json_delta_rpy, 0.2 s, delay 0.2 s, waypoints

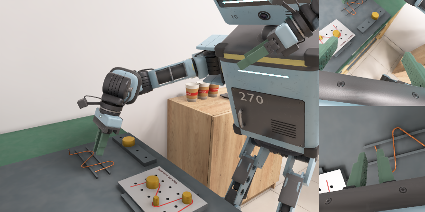R 638 -280 904, 34 -8 -94, -23 -97 -1, 18. L 369 42 1188, 23 -76 -61, -94 -34 7, 110. Camera 998 354 1278, -67 -68 -31, -71 70 0

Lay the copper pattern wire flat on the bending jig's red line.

{"right": {"position": {"x": 1.6, "y": -46.9, "z": -28.0}, "rotation": {"roll": 0.0, "pitch": 0.0, "yaw": -4.0}}, "left": {"position": {"x": 0.0, "y": -0.4, "z": -0.1}, "rotation": {"roll": 0.0, "pitch": 0.0, "yaw": 0.7}}}
